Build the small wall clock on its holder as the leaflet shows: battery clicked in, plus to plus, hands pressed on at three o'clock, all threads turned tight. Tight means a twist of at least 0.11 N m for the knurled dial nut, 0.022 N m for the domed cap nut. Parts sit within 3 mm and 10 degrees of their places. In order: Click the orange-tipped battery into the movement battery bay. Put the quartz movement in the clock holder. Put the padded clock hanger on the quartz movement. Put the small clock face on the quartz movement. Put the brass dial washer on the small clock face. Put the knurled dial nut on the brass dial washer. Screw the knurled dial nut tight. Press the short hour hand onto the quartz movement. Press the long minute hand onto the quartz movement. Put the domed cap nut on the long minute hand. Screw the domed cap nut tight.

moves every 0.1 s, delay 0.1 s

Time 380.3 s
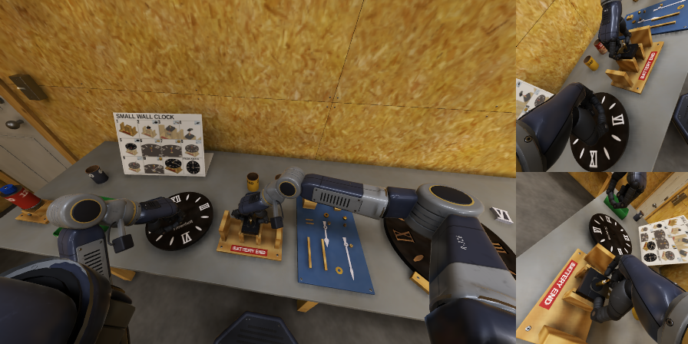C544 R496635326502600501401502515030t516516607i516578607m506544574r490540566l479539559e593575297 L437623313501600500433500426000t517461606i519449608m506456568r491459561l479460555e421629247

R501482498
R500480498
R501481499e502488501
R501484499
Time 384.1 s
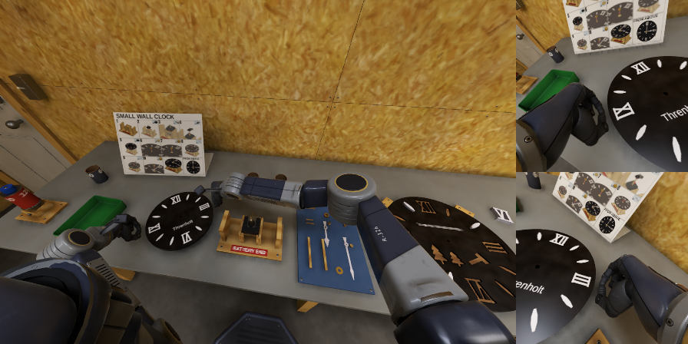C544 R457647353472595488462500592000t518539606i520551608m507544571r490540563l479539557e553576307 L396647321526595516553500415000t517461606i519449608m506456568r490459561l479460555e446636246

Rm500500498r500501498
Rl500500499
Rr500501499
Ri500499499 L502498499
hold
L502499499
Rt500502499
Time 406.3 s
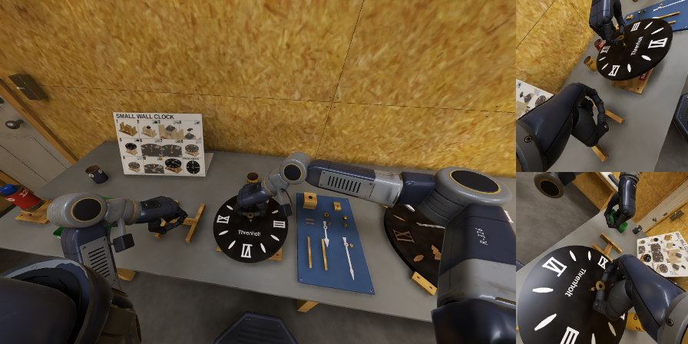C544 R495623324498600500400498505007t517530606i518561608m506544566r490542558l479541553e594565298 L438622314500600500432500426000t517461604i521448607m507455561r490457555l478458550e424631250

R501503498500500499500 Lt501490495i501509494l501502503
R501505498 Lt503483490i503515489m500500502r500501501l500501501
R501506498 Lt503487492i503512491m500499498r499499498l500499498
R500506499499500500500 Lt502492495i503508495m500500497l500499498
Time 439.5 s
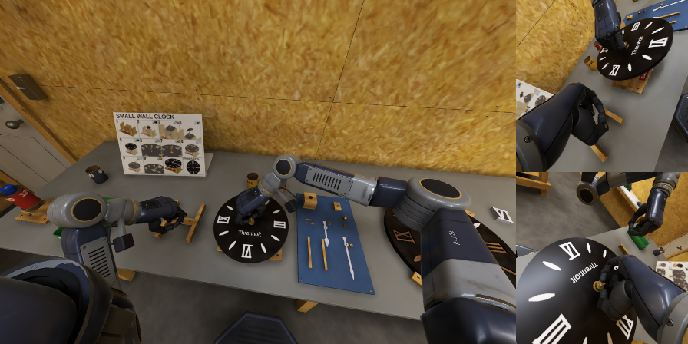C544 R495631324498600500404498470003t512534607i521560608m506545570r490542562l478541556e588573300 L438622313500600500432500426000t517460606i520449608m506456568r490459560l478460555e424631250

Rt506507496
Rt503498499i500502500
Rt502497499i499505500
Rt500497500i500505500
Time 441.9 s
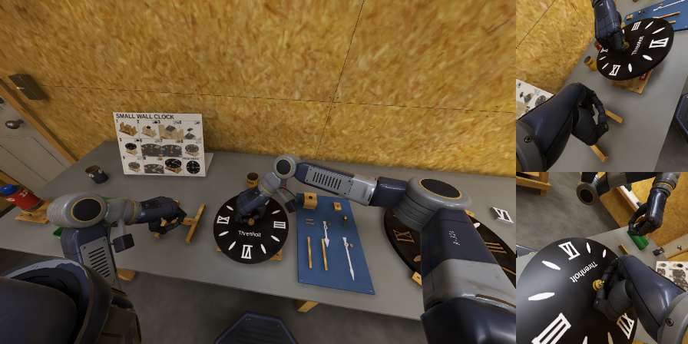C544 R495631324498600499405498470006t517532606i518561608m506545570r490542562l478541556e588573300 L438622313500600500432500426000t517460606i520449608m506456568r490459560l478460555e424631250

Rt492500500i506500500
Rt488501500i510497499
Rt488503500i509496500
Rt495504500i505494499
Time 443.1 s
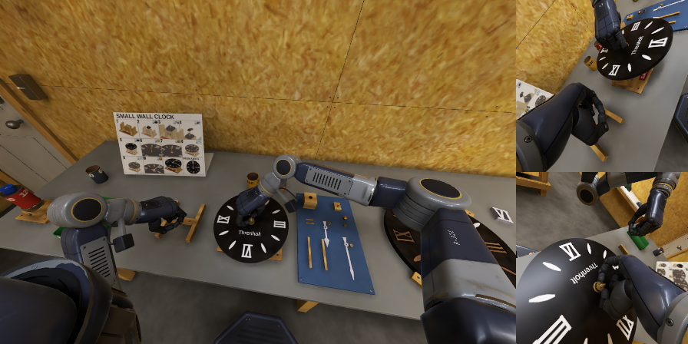C544 R495631324498600500404498470000t509536607i525558608m506545570r490542562l478541556e588573300 L438622314500600500432500426000t517460606i520449608m506456568r490459560l478460555e424631250

Ri496494496
Rt509506496
Rt508507496
Rt505498500i499501500
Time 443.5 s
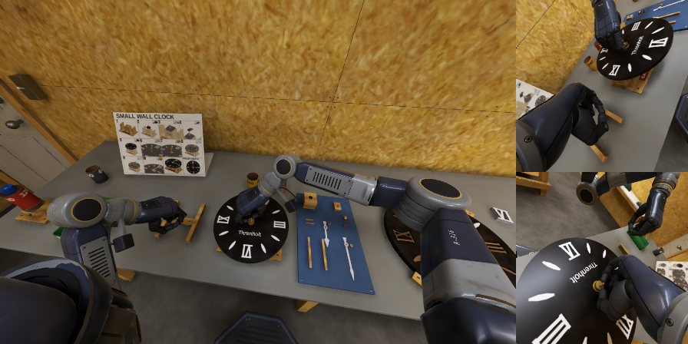C544 R495631324498600500404498470003t513534607i519559608m506545570r490542562l478541556e588573300 L438622313500600500432500426000t517460606i520449608m506456568r490459560l478460555e424631250

Rt503498499i499503500
Rt502497499i499505500
Rt500497500i501504500
Rt494499500i505502500
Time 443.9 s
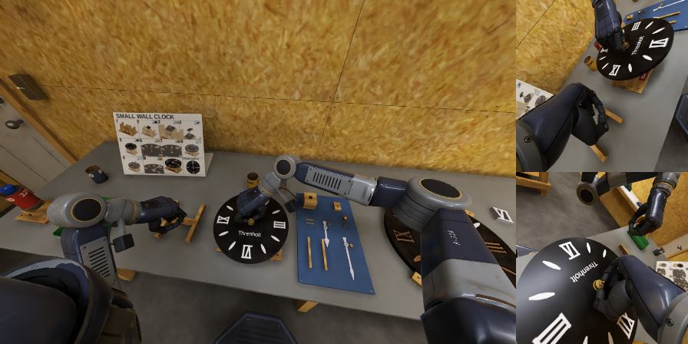C544 R495631324498600499405498470007t518532606i518562608m506545570r490542562l478541556e588573300 L438622313500600500432500426000t517460606i520449608m506456568r490459560l478460555e424631250

Rt489501500i509498500
Rt488503500i511496500
Rt492504500i506495499
Rt499506500i500493499
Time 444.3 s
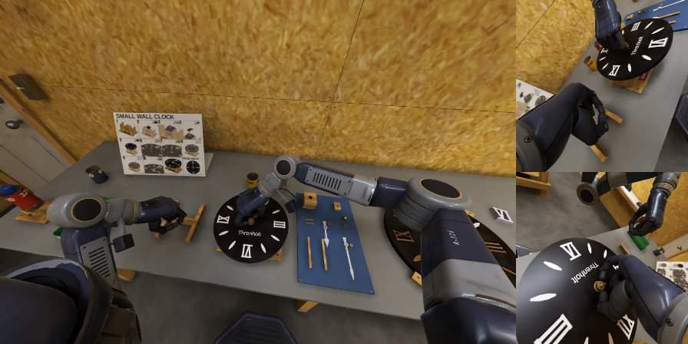C544 R495631324498600499405498470007t508531606i526562608m506545570r490542562l478541556e588573300 L438622313500600500432500426000t517460606i520449608m506456568r490459560l478460555e424631250

Rt505508498i496491497
Rt507509498i495491497
Rt507505498
Ri495494497
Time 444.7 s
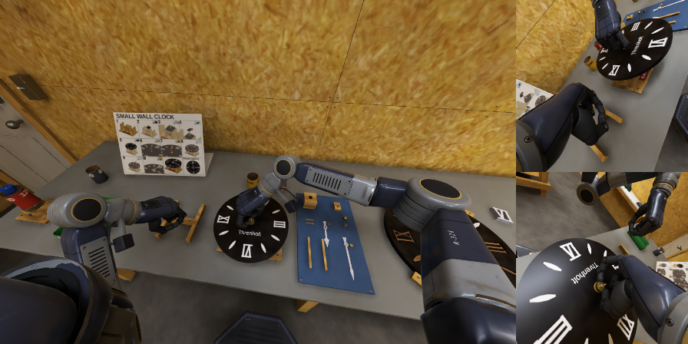C544 R495631324498600500404498470000t507537606i527557608m506545570r490542562l478541556e588573300 L438622314500600500432500426000t517460606i520449608m506456568r490459560l478460555e424631250

Rt507504497
Rt507504497i495494496
Rt508505497i496495496
Rt509505497i496495496
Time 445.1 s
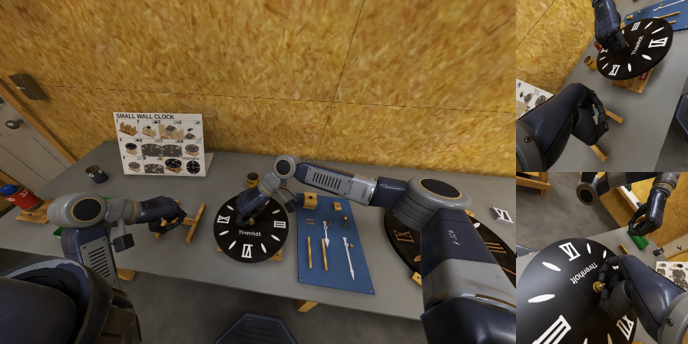C544 R495631324498600500404498470001t509535607i524558609m506545570r490542562l478541556e588573300 L438622313500600500432500426000t517460606i520449608m506456568r490459560l478460555e425631250

Ri497494496
Rt508506497
Rt507507496i499493497
Rt504498499i499502500
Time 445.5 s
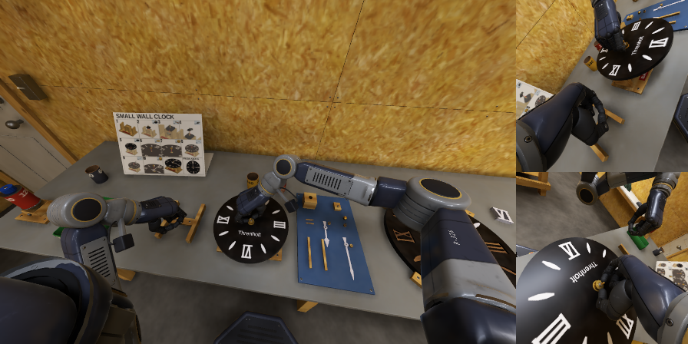C544 R495631324498600500404498470004t514534607i519560608m506545570r490542562l478541556e588573300 L438622313500600500432500426000t517460606i520449608m506456568r490459560l478460555e424631250

Rt503497499i499505500
Rt501497500
Rt496498500i503503500
Rt491500500i508500500
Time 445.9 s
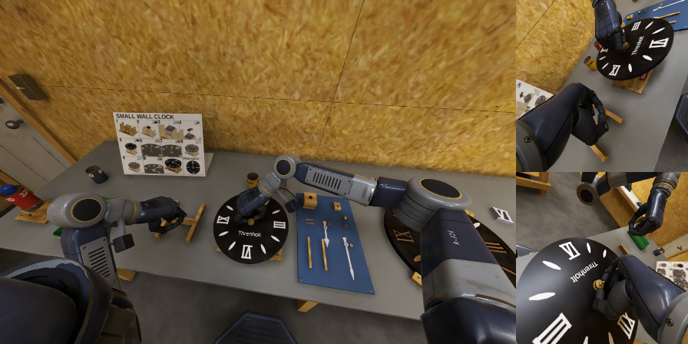C544 R495631324498600499405498470008t518531606i518563608m506545570r490542562l478541556e588573300 L438622313500600500432500426000t517460606i520449608m506456568r490459560l478460555e424631250

Rt488502500i511497500
Rt490503500i508495500
Rt496505500i503494499
Rt503508499i497492498
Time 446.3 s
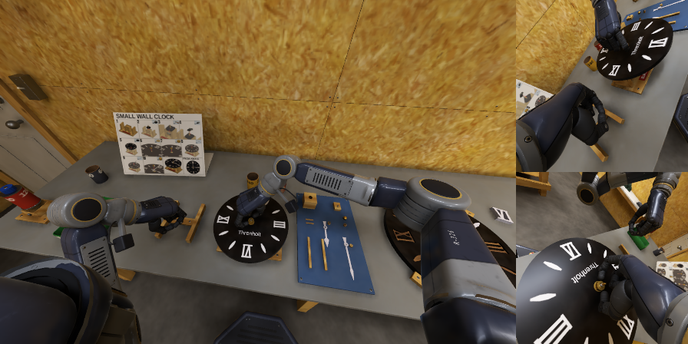C544 R495631324498600499405498470007t506532606i528562608m506545570r490542562l478541556e588573300 L438622314500600500432500426000t517460606i520449608m506456568r490459560l478460555e424631250

Rt507509498i495491497
Rt507506498
Ri496494497
Rt507505497
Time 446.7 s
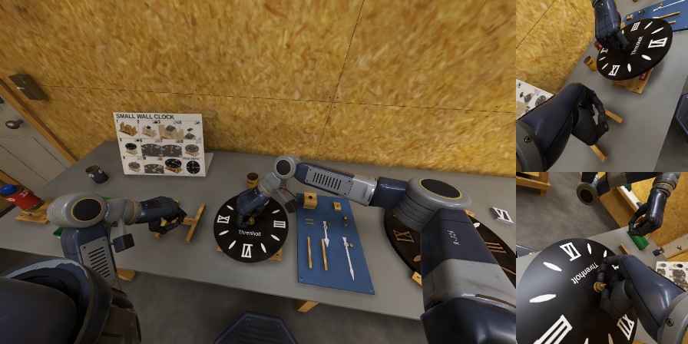C544 R495631324498600500404498470000t507537607i527557608m506545570r490542562l478541556e588573300 L438622314500600500432500426000t517460606i520449608m506456568r490459560l478460555e424631250

Rt507505497i495494496
Rt508505497i495495496
Rt509505497
Rt509505497i496494497
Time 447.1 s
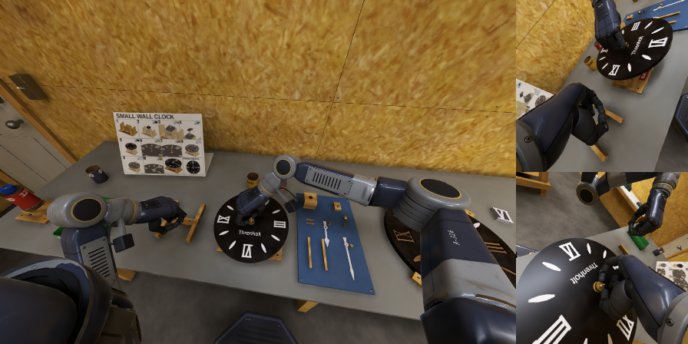C544 R495631324498600500404498470001t509536606i523558608m506545570r490542562l478541556e588573300 L438622313500600500432500426000t517460606i520449608m506456568r490459560l478460555e425631250

Rt509505497i498494497
hold
Rt504498500i499502500
Rt502497500i499505500
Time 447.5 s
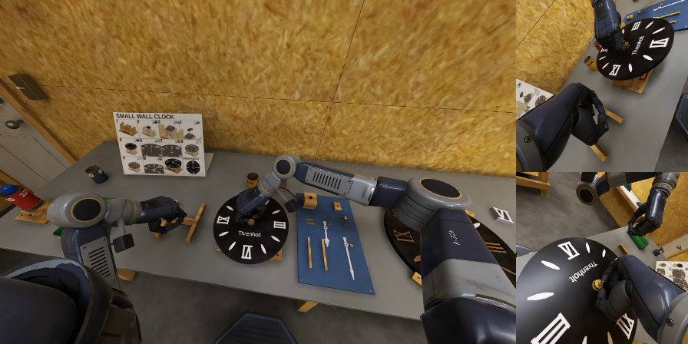C544 R495631324498600500404498471003t516534607i518559608m506545570r490542562l478541556e588573300 L438622313500600500432500426000t517460606i520449608m506456568r490459560l478460555e424631250

Rt502496500i499506500
Rt498497500i501505500
Rt494499500i506501500
R500500499t489501500i510498500
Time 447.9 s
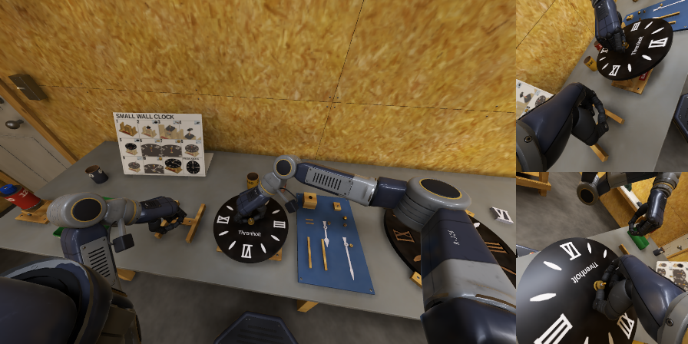C544 R495631324498600499405498470009t518530607i518564608m506545570r490542562l478541556e588573300 L438622313500600500432500426000t517460606i520449608m506456568r490459560l478460555e424631250

Rt489503500i510495500
Rt493504500i505494500
Rt500507499i499493499
Rt505509498i495491497
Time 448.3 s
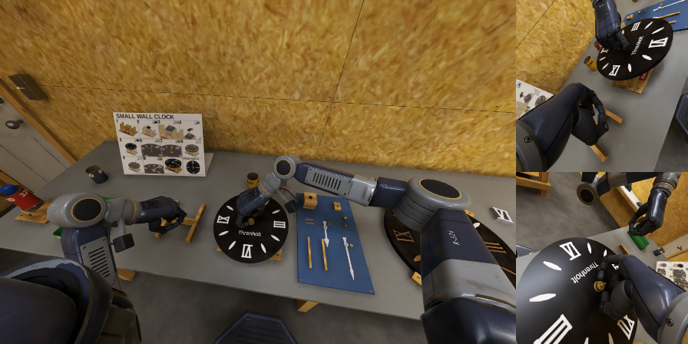C544 R495631324498600499405498470005t506532606i529560608m506545570r490542562l478541556e588573300 L438622314500600500432500426000t517460606i520449608m506456568r490459560l478460555e424631250

Rt507509497i495491496
Rt506505499i496494497
Rt506504498
Rt507504498i496494497
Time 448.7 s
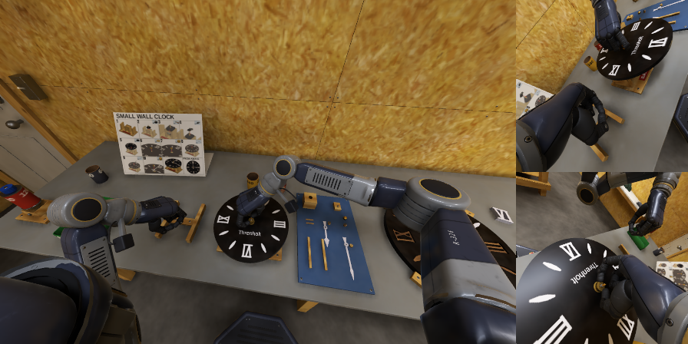C544 R495631324498600500404498470000t508537606i527557608m506545570r490542562l478541556e588573300 L438622314500600500432500426000t517460606i520449608m506456568r490459560l478460555e424631250

Rt508504497i496495496
Rt509504497i496495496
Rt509504497i495495496
Rt509505497
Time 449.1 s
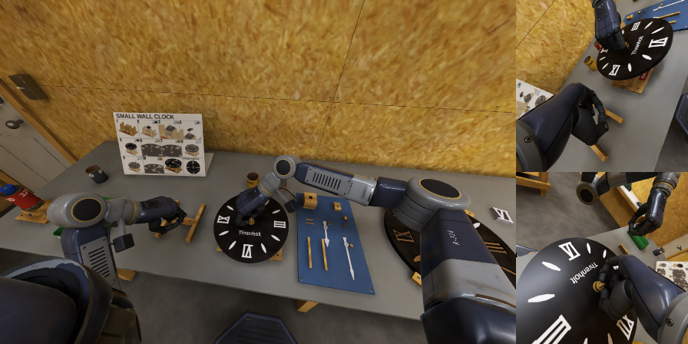C544 R495631324498600500404498470001t510535606i523558608m506545570r490542562l478541556e588573300 L438622313500600500432500426000t517460606i520449608m506456568r490459560l478460555e424631250

Rt508506497i498494497
hold
Rt503497500i499503500
Rt502496500i499506500
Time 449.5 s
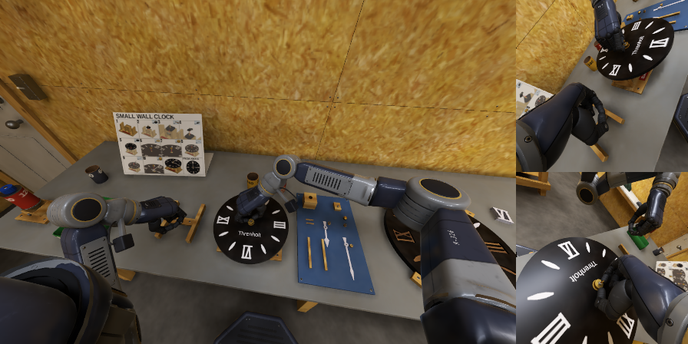C544 R495631324498600500404498470003t517534606i518559608m506545570r490542562l478541556e588573300 L438622313500600500432500426000t517460606i520449608m506456568r490459560l478460555e424631250

Rt500496500i500506500
Rt495498500i504503500
Rt491501500i509499500
Rt488502500i511496500
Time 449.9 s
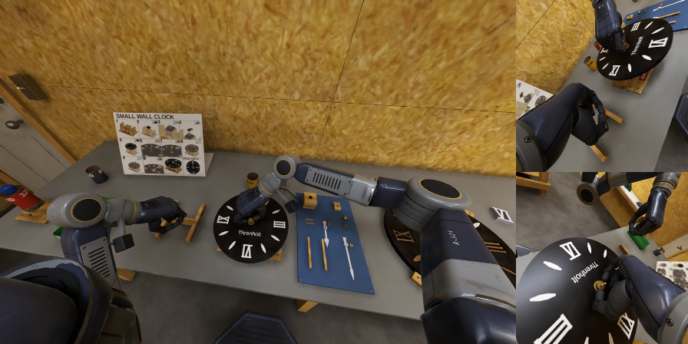C544 R495631324498600499405498470010t517530606i519565608m506545570r490542562l478541556e588573300 L438622313500600500432500426000t517460606i520449608m506456568r490459560l478460555e424631250

Rt491503500i507495500
Rt497505499i501494499
Rt503508499i496492498
Rt507510498i495491497
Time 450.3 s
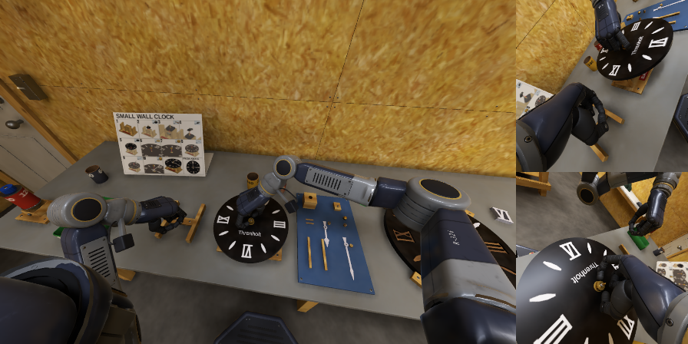C544 R495631324498600499405498470004t505533606i529560608m506545570r490542562l478541556e588573300 L438622314500600500432500426000t517460606i520449608m506456568r490459560l478460555e424631250

Rt507506499
Ri496494497
Rt507504498
Rt507504497i495494496
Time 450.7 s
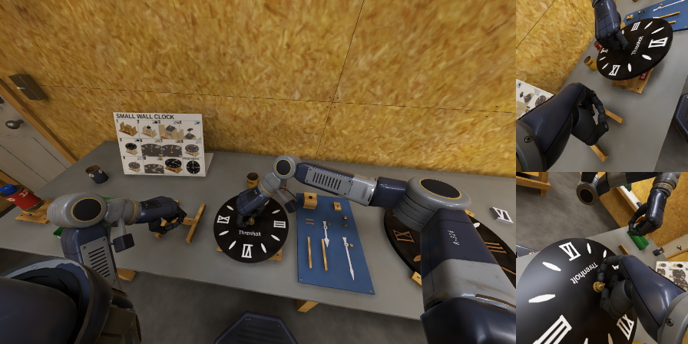C544 R495631324498600500404498470000t508537607i526557608m506545570r490542562l478541556e588573300 L438622314500600500432500426000t517460606i520449608m506456568r490459560l478460555e424631250

Rt508504497i496495496
Rt509504497i496495496
Rt509505497i497495497
Rt509506497
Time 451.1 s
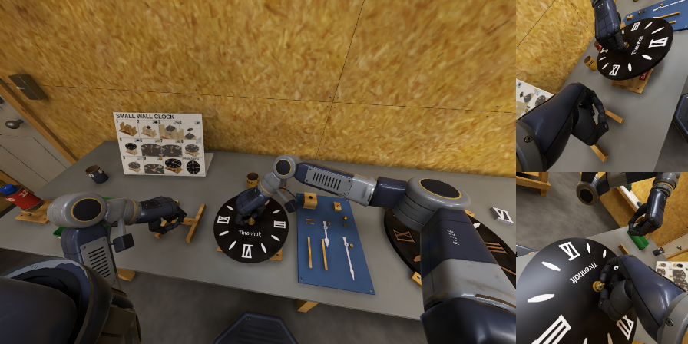C544 R495631324498600500404498470002t511535606i522558608m506545570r490542562l478541556e588573300 L438622313500600500432500426000t517460606i520449608m506456568r490459560l478460555e425631250

Ri499494497
Rt504498500i499502500
Rt503497499i499505500
Rt501496500i499506500
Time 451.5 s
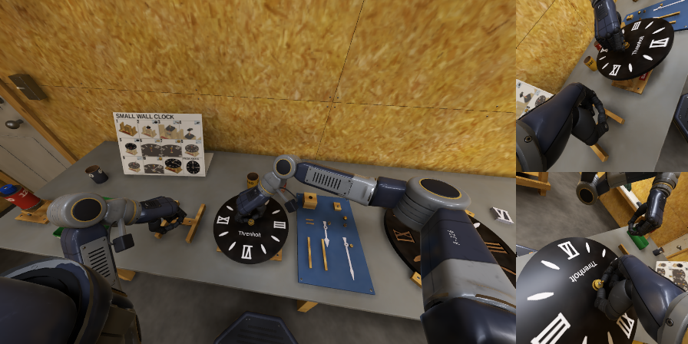C544 R495631324498600500404498470003t517534607i518559608m506545570r490542562l478541556e588573300 L438622313500600500432500426000t517460606i520449608m506456568r490459560l478460555e424631250

Rt498497500i502504500
Rt492499500i507500500
Rt488502500i510497500
Rt489503500i509495500
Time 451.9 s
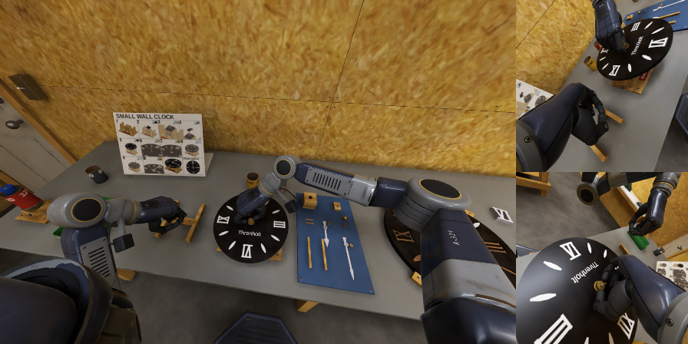C544 R495631324498600499405498470010t515530606i520565608m506545570r490542562l478541556e588573300 L438622313500600500432500426000t517460606i520449608m506456568r490459560l478460555e424631250

Rt495505500i504494500
Rt502507499i499493498
Rt506509498i495491497
Rt507507498i495492497
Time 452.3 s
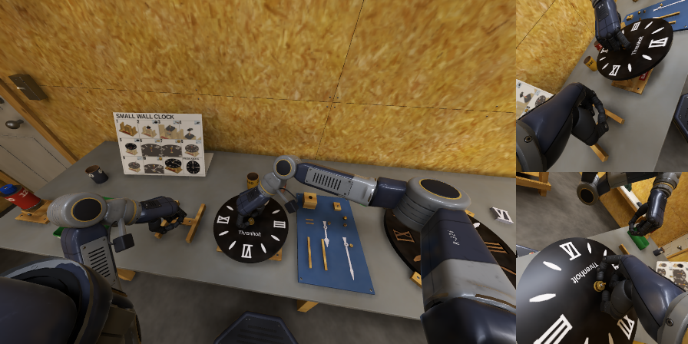C544 R495631324498600499405498470002t506535606i528558608m506545570r490542562l478541556e588573300 L438622314500600500432500426000t517460606i520449608m506456568r490459560l478460555e424631250

hold
Rt506504498i496494497
Rt507504497i495495496
Rt508504497
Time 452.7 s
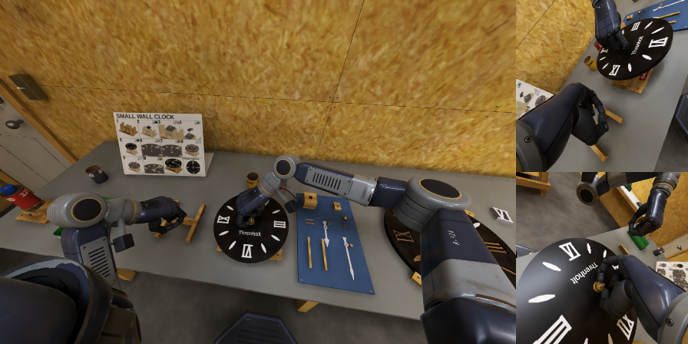C544 R495631324498600500404498470000t508537606i526557608m506545570r490542562l478541556e588573300 L438622314500600500432500426000t517460606i520449608m506456568r490459560l478460555e424631250

Rt508504497i495495496
Rt509505497
Rt509506497i497494497
hold
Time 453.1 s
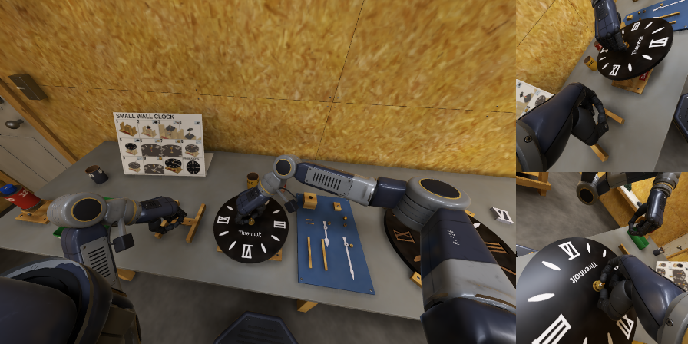C544 R495631324498600500404498470002t512535606i520559608m506545570r490542562l478541556e588573300 L438622313500600500432500426000t517460606i520449608m506456568r490459560l478460555e424631250

Rt504498500i498501500
Rt503497500i499504500
Rt502496500i499506500
Rt500497500i501504500
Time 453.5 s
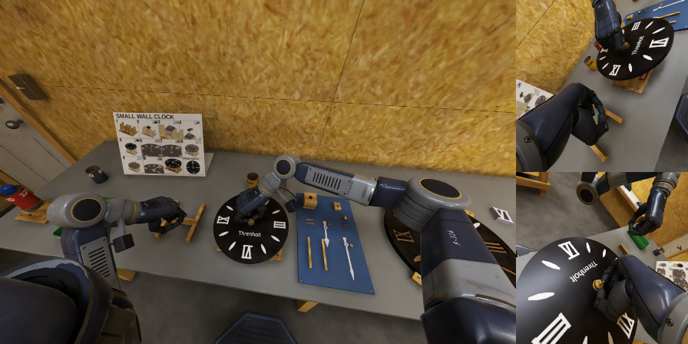C544 R495631324498600500405498470005t517533606i518560608m506545570r490542562l478541556e588573300 L438622313500600500432500426000t517460606i520449608m506456568r490459560l478460555e424631250

Rt494499500i505501500
Rt490501500i510498500
Rt488503500i510496500
Rt492504500i506495500
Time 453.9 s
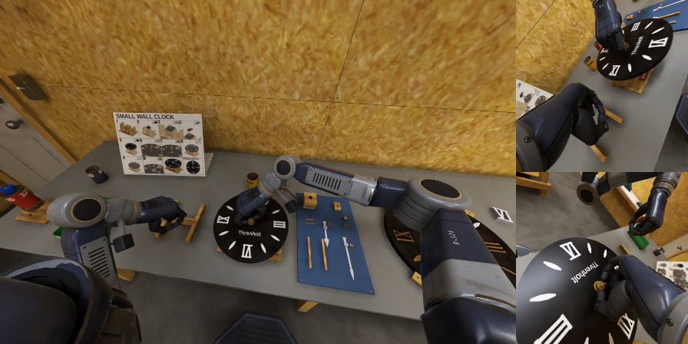C544 R495631324498600499405498470009t513530606i523564608m506545570r490542562l478541556e588573300 L438622313500600500432500426000t517460606i520449608m506456568r490459560l478460555e424631250

Rt499506499i500493498
Rt505508498i496491497
Rt507509498i495491497
Rt506505499
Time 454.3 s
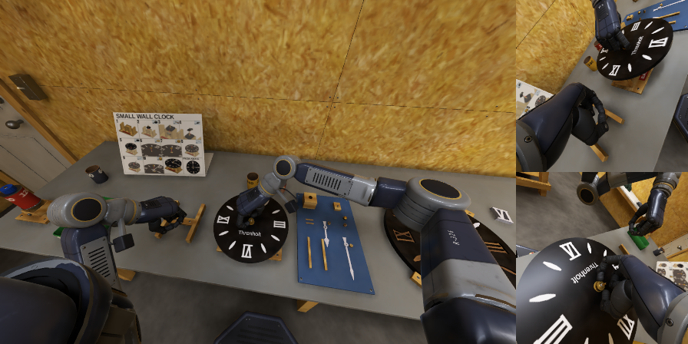C544 R495631324498600499405498470000t507536606i528557608m506545570r490542562l478541556e588573300 L438622314500600500432500426000t517460606i520449608m506456568r490459560l478460555e424631250

Ri496494497
Rt506504497i495494496
Rt507504497i495495496
Rt508504497i495495496
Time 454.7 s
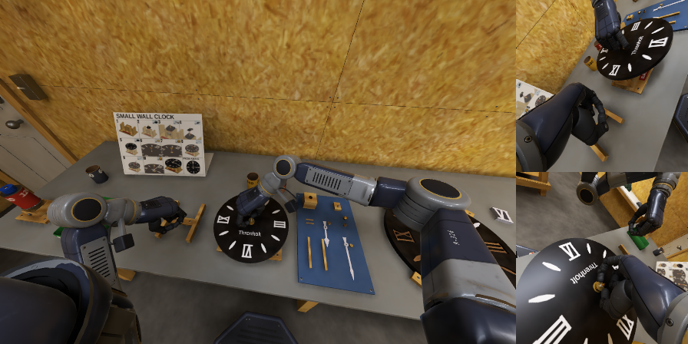C544 R495631324498600500404498470000t508537606i526557609m506545570r490542562l478541556e588573300 L438622314500600500432500426000t517460606i520449608m506456568r490459560l478460555e424631250

Rt509505497i496495496
Rt509505497
Rt508506497i498494497
Rt507506497
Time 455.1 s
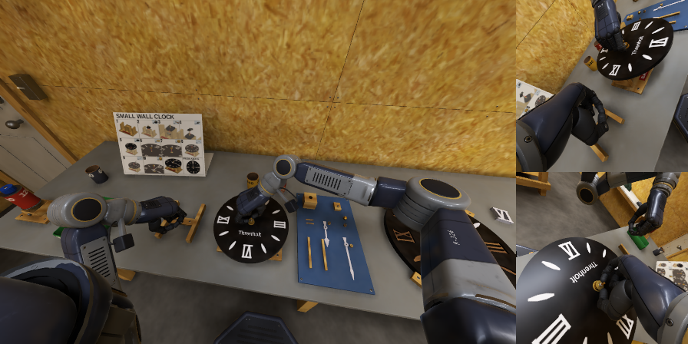C544 R495631324498600500404498471002t513535606i520559608m506545570r490542562l478541556e588573300 L438622313500600500432500426000t517460606i520449608m506456568r490459560l478460555e424631250

Rt504498500i499502500
Rt503496500i499505500
Rt501496500i499506500
Rt497498500i503504500
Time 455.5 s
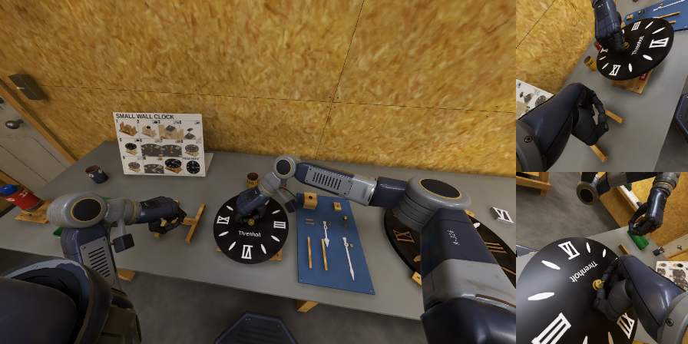C544 R495631324498600500405498470005t517532606i518561608m506545570r490542562l478541556e588573300 L438622313500600500432500426000t517460606i520449608m506456568r490459560l478460555e424631250

Rt492500500i508500500
Rt488502500i511496500
Rt490503500i508495500
Rt496505499i503494499
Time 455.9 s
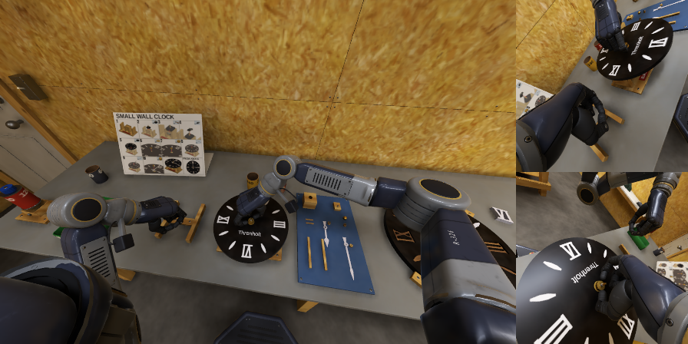C544 R495631324498600499405498470008t510531606i525564608m506545570r490542562l478541556e588573300 L438622313500600500432500426000t517460606i520449608m506456568r490459560l478460555e424631250

Rt503508499i498492498
Rt506509498i495491497
Rt507506499
hold
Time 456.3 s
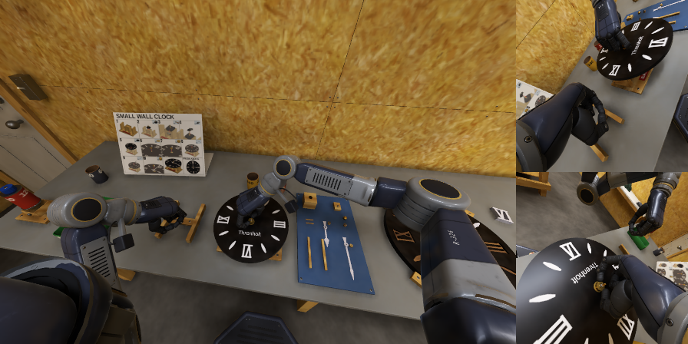C544 R495631324498600499404498470000t508537606i528557608m506545570r490542562l478541556e588573300 L438622314500600500432500426000t517460606i520449608m506456568r490459560l478460555e424631250

Rt506504498i495494497
Rt507504497
Rt508504497i495495496
Rt509504497i496495496
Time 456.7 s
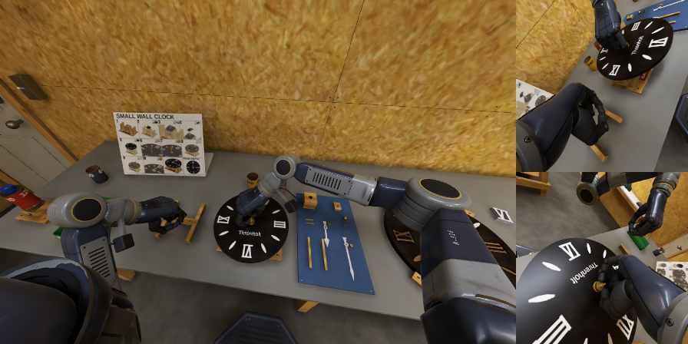C544 R495631324498600500405498470000t509536606i524558609m506545570r490542562l478541556e588573300 L438622314500600500432500426000t517460606i520449608m506456568r490459560l478460555e424631250

Rt509505497
Rt509506497i498494497
hold
Rt504498500i498501500
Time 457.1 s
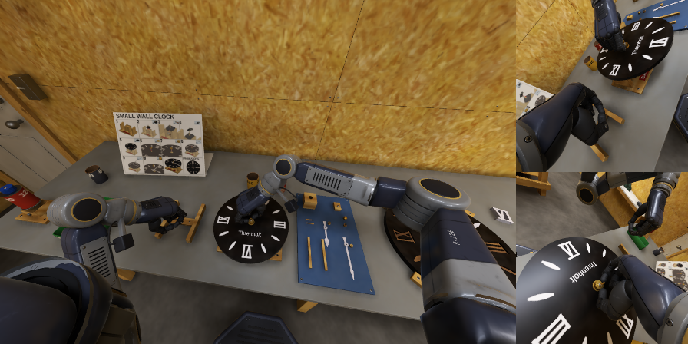C544 R495631324498600500404498471003t514534607i520559608m506545570r490542562l478541556e588573300 L438622313500600500432500426000t517460606i520449608m506456568r490459560l478460555e424631250

Rt503497499i499504500
Rt502496500i499506500
Rt498497500i501505500
Rt493499500i506501500
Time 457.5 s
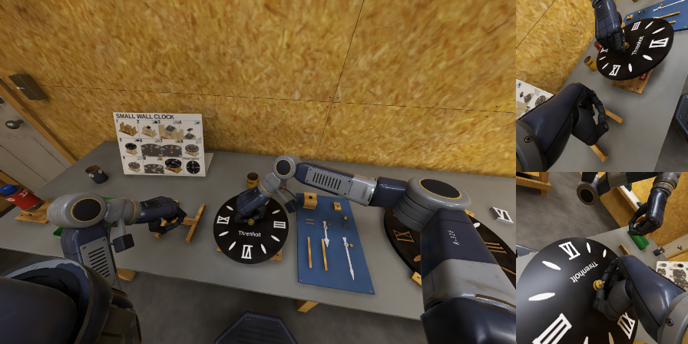C544 R495631324498600499405498470008t518531606i518563608m506545570r490542562l478541556e588573300 L438622313500600500432500426000t517460606i520449608m506456568r490459560l478460555e424631250

Rt489502500i510497500
Rt489503500i510495500
Rt494504500i505495500
Rt500506499i499493498
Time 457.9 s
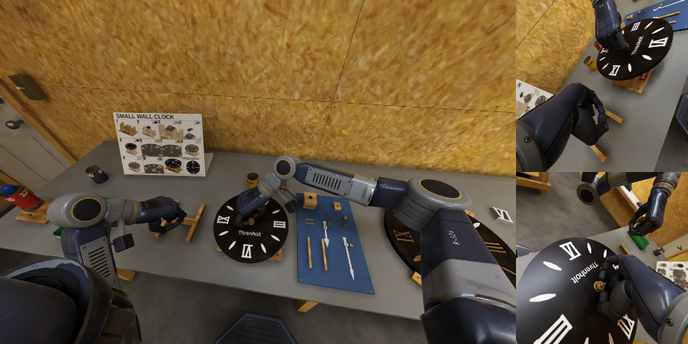C544 R495631324498600499405498470007t508531606i527562608m506545570r490542562l478541556e588573300 L438622314500600500432500426000t517460606i520449608m506456568r490459560l478460555e424631250

Rt505509498i495491497
Rt507509498i495491497
Rt506505499i496494498
Rt506504498i496494497
